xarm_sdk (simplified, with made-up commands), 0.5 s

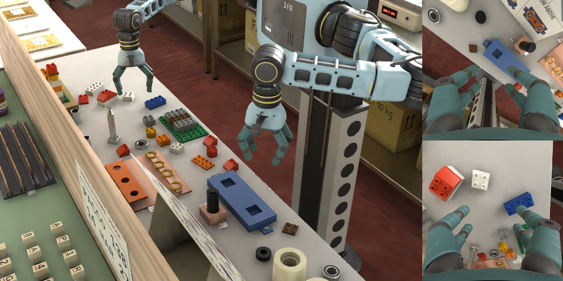R 446 -320 75, 3 8 -100, -94 35 0, 76, tips 19 -46 132, 19 46 131, -19 46 131, -19 -46 131. L 387 322 194, 0 0 -100, 64 -76 0, 44, tips 19 30 131, 19 -30 131, -19 -30 131, -19 30 131. Base. Camera 954 1110 899, -39 -72 -57, -87 49 -2
right.set_servo_cartesian([445.6, -320.1, 74.6, -179.8, 4.9, -110.2])
right.set_gripper_position(579)
right.move_thumb(18.9, -46.1, 131.5)
right.move_index(18.6, 46.2, 130.9)
right.move_middle(-18.6, 46.0, 131.2)
right.move_ring(-18.6, -46.1, 131.4)
left.set_servo_cartesian([387.0, 322.0, 194.2, 180.0, 0.2, 40.1])
left.set_gripper_position(338)
left.move_thumb(18.6, 30.4, 131.2)
left.move_index(18.6, -30.1, 131.3)
left.move_middle(-18.6, -30.1, 131.3)
left.move_ring(-18.6, 30.0, 131.3)
base.move(0.0, 0.0, 0.0)

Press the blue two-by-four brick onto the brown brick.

right.set_servo_cartesian([396.5, -288.4, 68.5, -180.4, 1.2, -86.9])
right.set_gripper_position(585)
right.move_thumb(18.9, -46.3, 131.5)
right.move_index(18.6, 46.9, 131.5)
right.move_middle(-18.6, 46.1, 131.1)
right.move_ring(-18.6, -46.0, 131.3)
left.set_servo_cartesian([386.9, 322.0, 194.2, 180.0, 0.2, 40.1])
left.move_thumb(18.6, 30.4, 131.3)
left.move_index(18.6, -30.0, 131.4)
left.move_middle(-18.6, -29.9, 131.4)
left.move_ring(-18.6, 29.9, 131.4)
base.move(0.1, 0.0, 0.0)
